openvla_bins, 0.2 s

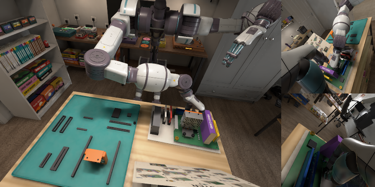R 306 154 805, -14 87 47, 91 30 -27, 0, tips 19 49 152, 23 78 154, 9 55 79. L 495 -188 715, -7 74 67, 75 -41 52, 119, tips 21 12 152, 34 -127 155, 9 -129 155. Base. Camera 694, 7 -74 -67

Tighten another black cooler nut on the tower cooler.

126 129 125 127 127 129 0 129 128 128 128 128 128 128 128 128 128 128 128 128 128 128 255 128 128 128 128 128 128 128 128 128 128 128 128
